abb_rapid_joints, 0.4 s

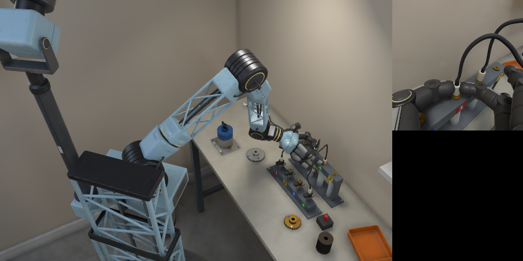R joints 49 51 16 117 48 -68 71, 555 -576 178, 15 -92 -37, -99 -16 0, 5, tips 0 -17 157, 30 95 176, 0 12 159, -30 98 175. Torso joints 634. Base. Camera -743 -604 1523, 65 31 -70, 36 -93 -7
MoveAbsJ [49.1,50.9,16.3,117.1,48.1,-68.0,70.7], vmax, fine, tool0;
g_MoveTo 5.2;
Set_thumb [0.0,-16.7,156.6];
Set_index [30.3,94.6,176.1];
Set_middle [0.0,11.9,159.3];
Set_ring [-30.3,98.4,175.3];
Set_torso [634.3];
Set_base [0.0,0.0,0.0];

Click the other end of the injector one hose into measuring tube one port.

MoveAbsJ [48.2,53.1,15.5,116.1,47.6,-70.0,71.1], vmax, fine, tool0;
g_MoveTo 0.0;
Set_thumb [0.0,4.7,142.6];
Set_index [30.3,94.2,176.3];
Set_middle [0.0,-22.3,133.1];
